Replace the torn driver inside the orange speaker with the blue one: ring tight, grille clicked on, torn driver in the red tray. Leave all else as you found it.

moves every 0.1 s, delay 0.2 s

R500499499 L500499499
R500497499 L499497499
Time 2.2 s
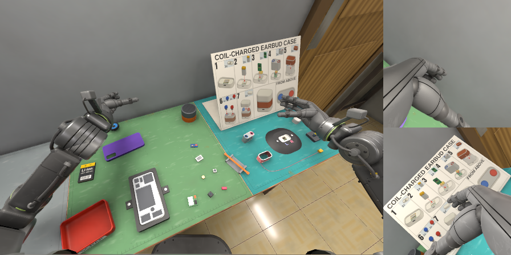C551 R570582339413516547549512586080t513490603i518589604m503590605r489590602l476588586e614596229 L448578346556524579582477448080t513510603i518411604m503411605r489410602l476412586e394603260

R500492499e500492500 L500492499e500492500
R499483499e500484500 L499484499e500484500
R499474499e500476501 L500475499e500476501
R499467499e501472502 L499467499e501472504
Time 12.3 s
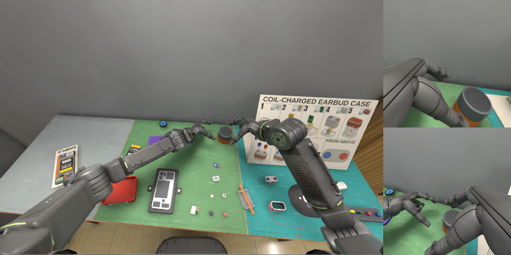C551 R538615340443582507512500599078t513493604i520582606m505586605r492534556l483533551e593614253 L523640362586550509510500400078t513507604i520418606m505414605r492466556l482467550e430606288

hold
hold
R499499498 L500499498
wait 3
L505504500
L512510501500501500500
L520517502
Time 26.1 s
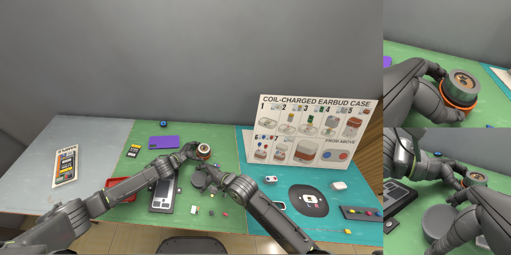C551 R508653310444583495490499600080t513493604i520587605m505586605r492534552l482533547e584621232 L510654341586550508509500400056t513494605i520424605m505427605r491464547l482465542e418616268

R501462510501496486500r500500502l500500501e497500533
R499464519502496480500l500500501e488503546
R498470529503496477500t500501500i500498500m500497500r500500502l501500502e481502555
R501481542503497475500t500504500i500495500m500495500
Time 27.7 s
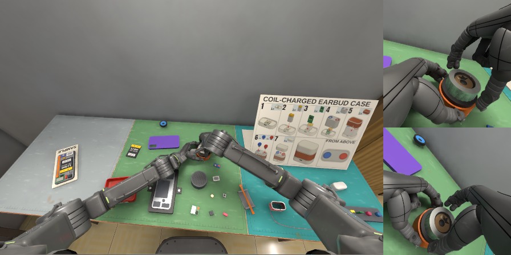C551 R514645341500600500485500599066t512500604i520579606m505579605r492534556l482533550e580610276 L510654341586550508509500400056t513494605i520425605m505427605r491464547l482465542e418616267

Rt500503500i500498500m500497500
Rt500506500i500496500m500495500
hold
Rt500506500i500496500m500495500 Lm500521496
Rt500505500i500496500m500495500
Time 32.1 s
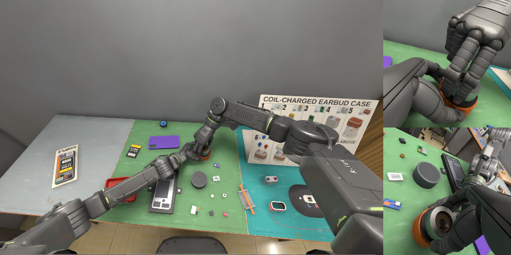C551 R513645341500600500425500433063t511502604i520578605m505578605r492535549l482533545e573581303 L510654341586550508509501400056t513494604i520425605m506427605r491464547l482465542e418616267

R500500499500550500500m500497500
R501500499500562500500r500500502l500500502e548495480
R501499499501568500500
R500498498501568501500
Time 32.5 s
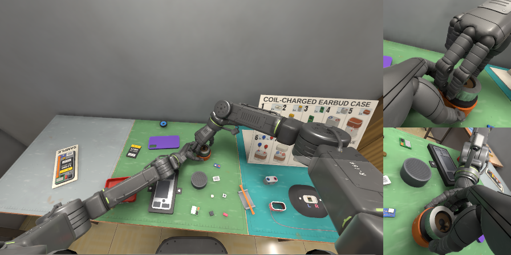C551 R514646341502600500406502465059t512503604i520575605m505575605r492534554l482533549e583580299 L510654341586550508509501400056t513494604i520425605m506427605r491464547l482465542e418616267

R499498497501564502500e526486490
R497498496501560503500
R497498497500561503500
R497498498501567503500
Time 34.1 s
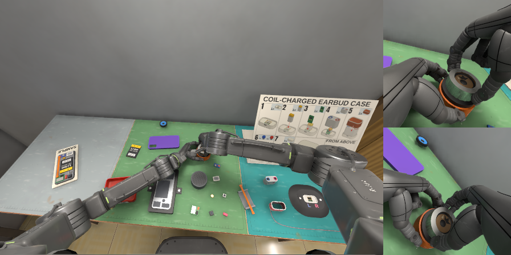C551 R513645341500600500481500598046t513510605i520568605m505570605r492534554l482533549e589589291 L510654341586550508509501400056t513494604i520425605m506427605r491464547l482465542e418616267

R500500499499439500500r500500498e517463509
R501500499500436501500r500500498l500500498
R501499500500437501500t501516498m500492499r499500498l500500498
R501499501500440501500
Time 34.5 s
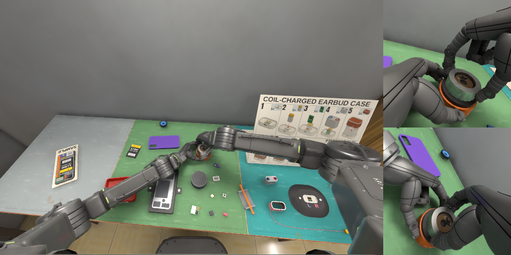C551 R513646341501600499436502577045t512510604i520568605m505569605r492534551l483533547e594580293 L510654341586550508509501400056t513494604i520425605m506427605r491464547l482465542e418616267

R501499502501440501500r500500498l500500498
R500499502500437502500
R499499500500432502500
R499499499499427502500t497515498i499491499r500501499l500501499
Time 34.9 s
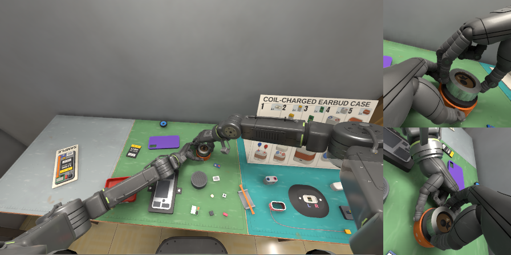C551 R514646341503600500402503521045t514511605i520569605m505569605r492534549l482533545e590575298 L510654341586550508509501400056t513494604i520425605m506427605r491464547l482465542e419616267

R498499499499427502500e440502524
R498498498498443502500 L500500499
R498498499499465501500
Rr499501499l500501499
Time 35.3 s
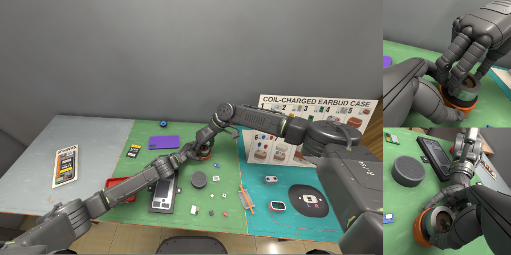C551 R514646342501600501411502455045t514511605i520569605m505569605r492534548l482534544e579578302 L510654341586550508509501400056t513494604i520425605m506427605r491464547l482465542e418616267

hold
hold
hold
Rt498510499i500495500m500495499e497495502
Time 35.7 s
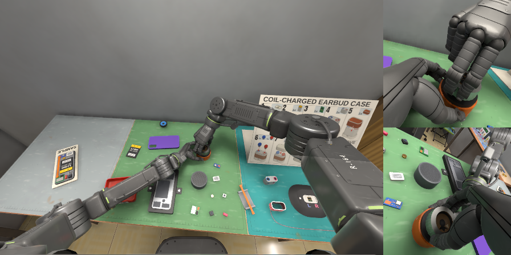C551 R513645341500600501428500430045t514510605i520568605m505569605r491535547l482535543e571577305 L510654341586550508509501400056t513494604i520425605m506427605r491464547l482465542e418616267

R499499499500501500500t500502500i500499500m500499500
R499500499500502500500t500499500i500501500m500501500
R499499499500504500500t500499500i500502500m500502500
R500500499499513500500t499498500i500502500m500502500
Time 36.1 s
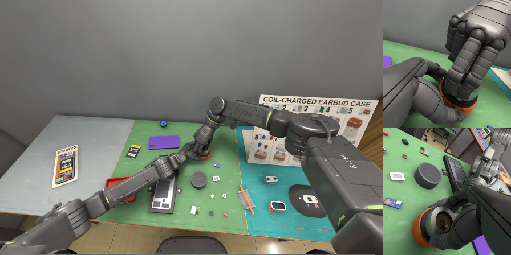C551 R513645341500600501428500431047t514509605i520569605m505569605r491535547l482535543e571576306 L510654341586550508509501400056t513494604i520425605m506427605r491464547l482465542e418616267

R500499499499525500500t499498500i500503500m500503500e521498494
R500500499500543500500t499495500i500504500m500504500r500500501l500499502
R501499499500557500500t499496500r500499503l500499503e545489486
R501499499500564500500t499498500l501498503
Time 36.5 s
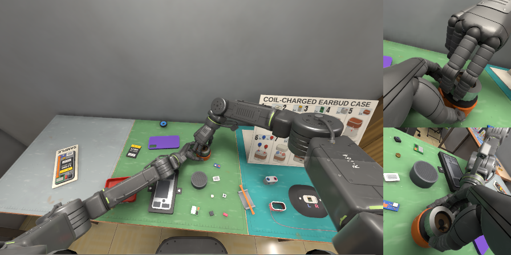C551 R513646341500600500417500444052t514507605i520572605m505572605r491535547l482535543e577575304 L510654341586550508509501400056t513494604i520425605m506427605r491464547l482465542e419616267

R501499499501565501500r500499506l501499504
R500498498501560501500
R499498497500553502500e513475499
R497498495500547503500r500500502l500500501e512499493
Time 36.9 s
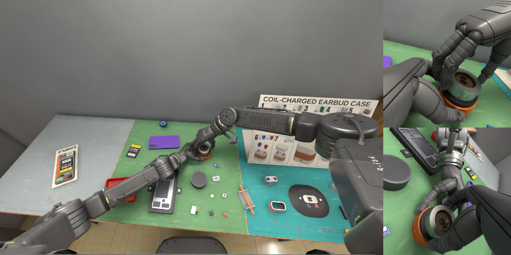C551 R514646342503600500400503508058t513504605i520574605m505575605r491534552l482533547e588568301 L510654341586550508509501400056t513494604i520425605m506427605r491464547l482465542e418616267

R497498496500547503500r500500502l500500501e513526485
R498499498501555501500l500500501e509543481
R500498502502563501500l500500501
R501497504502564501500
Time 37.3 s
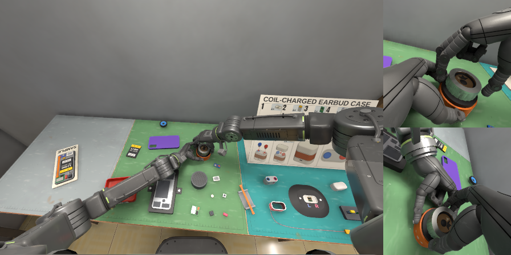C551 R513646341502600498415502552058t513504605i520574605m505575605r491534555l482533549e592568299 L510654341586550508509501400056t513494604i520425605m506427605r491464547l482465542e419616267

R501497503503557501500t500503500i500496500m500497500
R501498502502540500500t500504500i500494500m500495500e484521500
R500499500502523500500t500504500m500495500
R500499500501511500500t500504500i500495500m500495500
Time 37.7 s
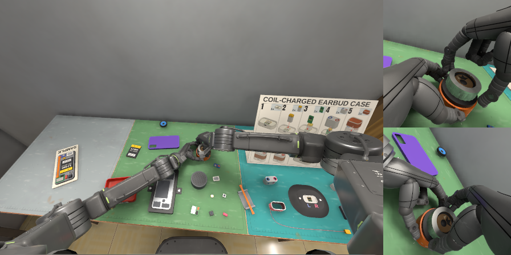C551 R513646341500600498464502593057t513504605i520574605m505574605r491534556l482533550e591581295 L510654341586550508509501400056t513494604i520425605m506427605r491464547l482465542e418616267

Rt500504500i500495500m500495500
Rt500499500i500498500m500495500
R500500499500499499500t500504500m500499500
R500500499500492499500t501510499i499496500m500497499r500500498l501500499
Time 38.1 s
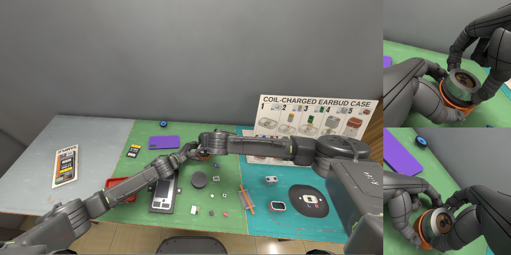C551 R513645342499600500484500599048t513507605i520567605m505568605r491534556l482533550e588584295 L510654341586550508509501400056t513494604i520425605m506427605r491464547l482465542e418616267

R500500498500482500500t501517498i499493499m500494498l501500498
R501500499500463500500r500500497
R500500499499447500500t500516498i499491499m500491498l501500498e517468504
R500500499499440500500r500500498l501500498
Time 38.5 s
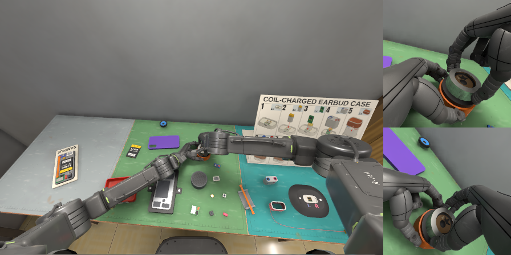C551 R513646341500600500473500596046t513509604i520567605m505568605r491534554l482533548e590582295 L510654341586550508509501400056t513494604i520425605m506427605r491464547l482465542e419616267

R500499499500441501500r500500498
R501499500500445501500r500500498l500500498
R502499502501449501500
R501499503501452501500t502516498r500500498l500500498
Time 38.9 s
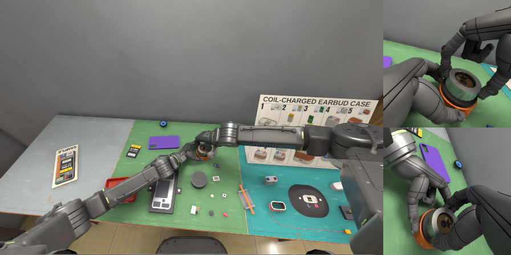C551 R513646341502600499421502562045t512509604i520567605m505568605r492534552l483533546e592569298 L510654341586550508509501400056t513494604i520425605m506427605r491464547l482465542e418616267

R501499502501451501500
R500499501500444502500
R500499500499435502500t497516498m499492499r500501498l500501499
R499499499498428502500
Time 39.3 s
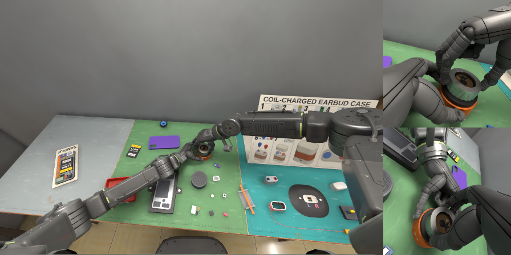C551 R514646342502600500401502513045t515509604i520567605m506567605r492533550l482533544e588570301 L510654341586550508509501400056t513494604i520425605m506427605r491464547l482465542e419616267

R499499499498430502500e441509519
R498499499499449501500
Rt495515498i499490499m500492499r500501499l500501499
hold
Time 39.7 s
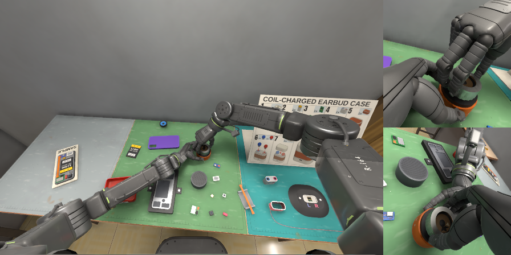C551 R514645342501600500418501442045t515510604i520568605m505568605r492534548l482534544e573575306 L510654341586550508509501400056t513494604i520424605m506427605r491464547l482465542e419616267

R499499499500496500500
hold
hold
Ri499491499r500501500
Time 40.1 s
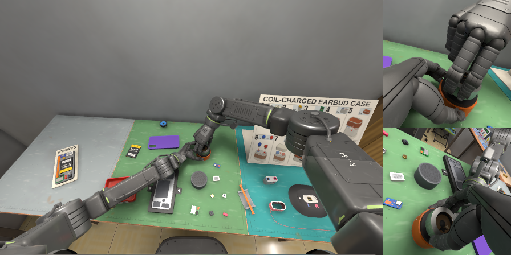C551 R513645341500600500429500430045t514509604i520567605m505568605r492535547l482535543e570574306 L510654341586550508509501400056t514494604i520424605m506427605r491464547l482465542e418616267

R499500500500501500500t498507500i500496500m500496500
Rt500499500i500501500m500501500r500499500
R499500500500502500500r500499500
R500500499500504500500t500499500i500502500m500502500
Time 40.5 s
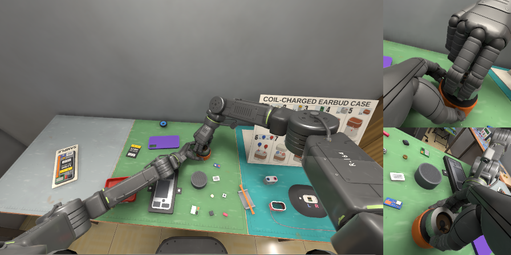C551 R513645341500600500428500430047t514508605i521568605m505568606r492536547l482535543e571574306 L510654341586550508509500400056t514494604i520424605m506427605r491464547l482465542e418616267

R500500499500513500500t499498500i500502500m500502500
R500500499500526500500t499497500i500503500m500503500
R501500500500544500500t499495500i499505500m500505500r500500502l500499501e537493489
R501499500500558500500t499497500r500499505l500498504
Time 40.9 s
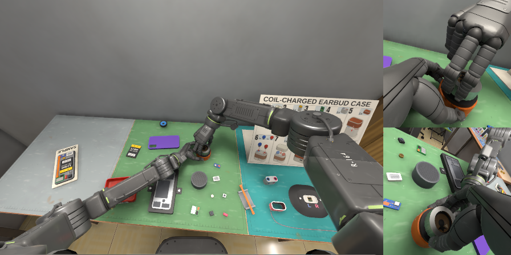C551 R513645341500600500423500436051t514506605i521570605m505570606r492535547l482535543e572575306 L510654341586550508509501400056t513494604i520424605m506427605r491464547l482465542e419616267

R501499500500564500500t499499500l500499503
R500498499500564501500l500500504
R500498498501559502500r500500502l501500503e517464500
R499498497500552502500r500500502l501499503e509467502
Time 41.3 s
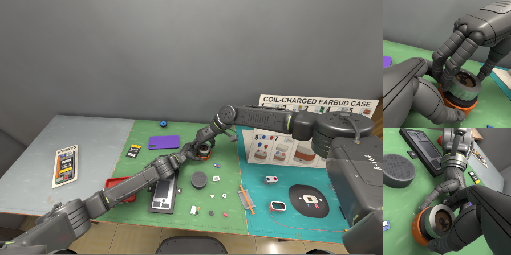C551 R514646342503600500400503499058t513503605i520574605m505575606r492534552l482534546e586570301 L510654341586550508509501400056t513494604i520424605m506427605r491464547l482465542e418616267

R498498495500545503500l501499502e509490497
R497498496499542503500r500500502e514518488
R498499497500549501500l500500501
R500498501501560500500
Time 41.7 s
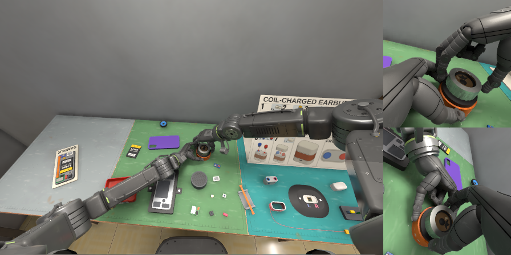C551 R514646341501600499413502550058t513504605i520575605m505575606r492534554l482533549e591564300 L510654341586550508509501400056t513494604i520424605m506427605r491464547l482465542e419616267

R501498503503564500500
R501497504503561501500t500502500i500499500m500498500
R500497502503545501500t500505500i500495500m500495500e484525499
R500498501502528500500
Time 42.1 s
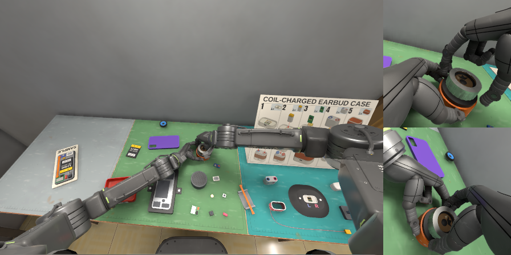C551 R513646341501600498453502588058t513504605i520575605m505575606r492534555l482533550e592576296 L510654341586550508509501400056t513494604i520424605m506427605r491464547l482465542e418616267

R500499500501514500500t500505500i500495500m500495500
Rt499500500i500495500m500495500
Ri500495500m500495500
R500500499500500499500i500495500m500495500
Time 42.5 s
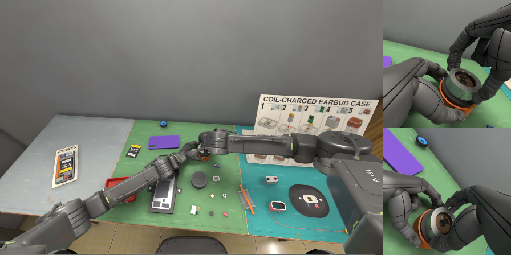C551 R513645342499600500484500599049t512507604i520569605m505569606r492534555l482533550e588582296 L510654341586550508509501400056t513494604i520424605m506427605r491464547l482465542e418616267

R500500499500494499500t501504500i500499500m500499499
R500500498500486500500t501511500i500498500m500497499r500500499l500500499
R500500498500468500500t502516499i499495499m500494498r500500497l500500498
R500500498500450500500t501517498i499493499m500493498l501500498e516472502
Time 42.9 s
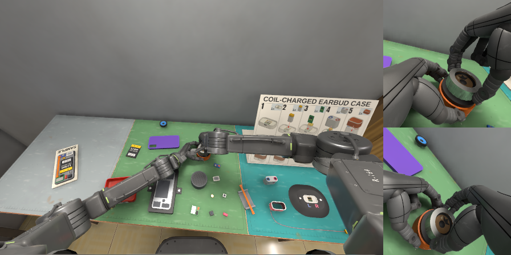C551 R513645342500600500479501598048t512507605i520567606m505567605r492534555l482533550e588581296 L510654341586550508509501400056t513494604i520424605m506427605r491464547l482465542e418616267

R500500499500442500500i499491499m500491498l501500498
R500499499500443501500r500500498l501500498
R500499499500448501500r500500498
R501499501500453501500r500500498l500500498
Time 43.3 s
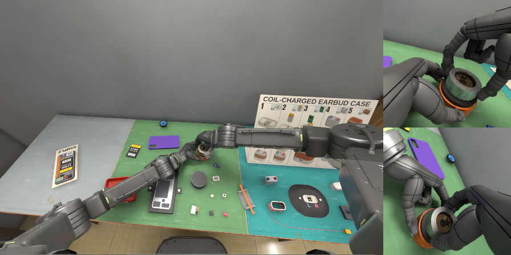C551 R513646341501600499436502577046t512509604i520567605m505567605r492534552l483533547e592575297 L510654341586550508509501400056t513494604i520425605m506427605r491464547l482465542e418616267

R501499502501457501500e489489509
R501498503501458501500r499500498l500500498
R500499501500456501500
R500499500500446501500t497515498m500492499r500501498l500501499 Li498526498
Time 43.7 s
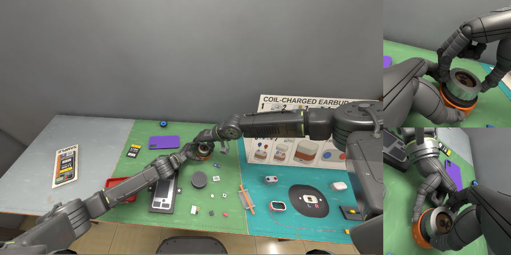C551 R514646342501600500406501535045t514509604i520567605m505567605r492534550l483533545e590563301 L510654341586550508509501400056t513494604i520425605m506427605r491464547l482465542e419616267

R500499499499436501500
R500499499499429501500t495515499r500501499l500501499
R499499498499431501500e443510518
R499499498499449501500
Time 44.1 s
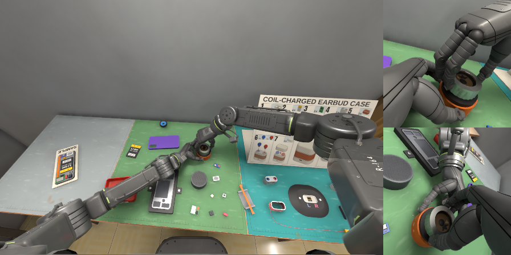C551 R513646342502600501403502477045t516509604i520568605m505567605r492534548l482534544e585572302 L510654341586550508509501400056t514494604i520424606m506427605r491464547l482465542e419616267

Rt495514498r500501499l500501499
R500499499499488500500
hold
hold
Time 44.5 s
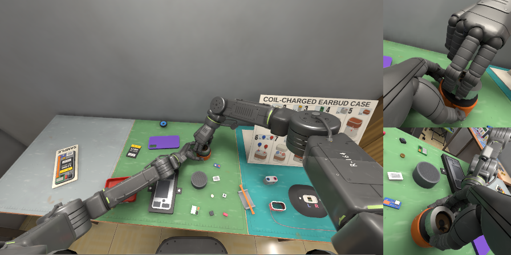C551 R513645342500600501428500431045t514509605i520568605m505567606r492535548l482535543e571575306 L510654341586550508509501400056t514494604i520424606m506427605r491464547l482465542e419616267

hold
Ri499491499r499501500
Rt498506499i500496499m500496499
R500500499500501499500t500499500i500501500m500500501r500499500
Rm500501500r501499500
R500500499500504499500t500498500i499502500m500502500
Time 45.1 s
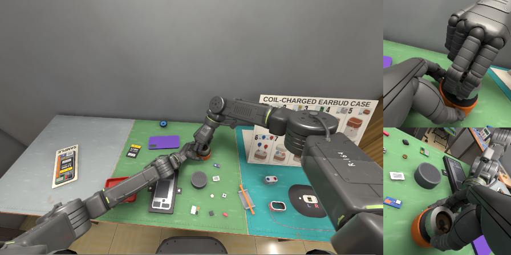C551 R513645342500600500429500430047t513508604i521568605m505568606r491536547l482535543e570575306 L510654341586550508509500400056t514494604i520424606m506427605r491464547l482465542e418616267

R501500499500514500500t499498500i499502500m500502499
R501499499500527500500t499497500i500503500m500503500e525498493
R502499499500545500500t499497500i500504500m500505500r500499503l500500502
R502499498500559500500l500499503e546488486
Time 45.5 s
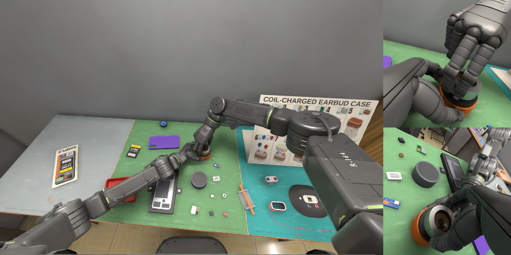C551 R513645342500600500423500436051t513506604i520571605m505570606r492535547l482535543e571575306 L510654341586550508509501400056t513494604i520424606m506427605r491464547l482465542e419616267

R501499498500564500500r499499506l500498505
R500498498500563501500l500499503e532469493
R499498498500557502500
R499498498500549502500r500500502l500500501e502458507
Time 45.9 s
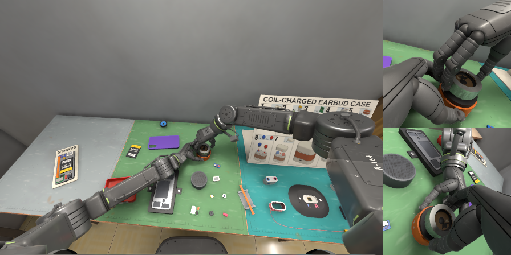C551 R514646342503600500400503500058t513504604i520574605m505574606r492534553l482533547e586569302 L510654341586550508509501400056t513494604i520424606m506427605r491464547l482465542e418616267

R498498496500542502500r500500502l500500501e503478502
R497498496500537502500e510508493
R498499497500540502500l500500501
R499499500501551501500
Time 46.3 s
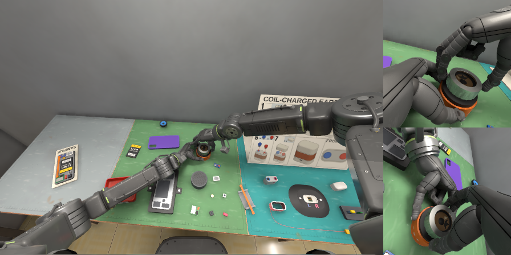C551 R514646341502600499412502548058t512504604i520574605m505574606r492534555l481533548e589561302 L510654341586550508509501400056t513494604i520424606m506427605r491464547l482465542e419616267

R501498502502561501500l501500501
R501497503502563500500e491543491
R501497503503556501500t500504500i500496500m500496500l501499501
R500498501502539500500t500505500i500495500m500495500
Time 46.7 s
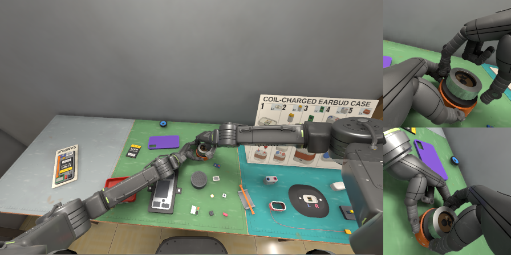C551 R513646341501600498445502583058t512504604i520574605m505574606r492534555l482533549e592572298 L510654341586550508509501400056t513494604i520424606m506427605r491464547l482465542e418616267

R500499500501523500500t500505500i500495500
Rt500501500i500495500m500495500
Rt501499500i500495500m500495500
Ri500495500m500494500
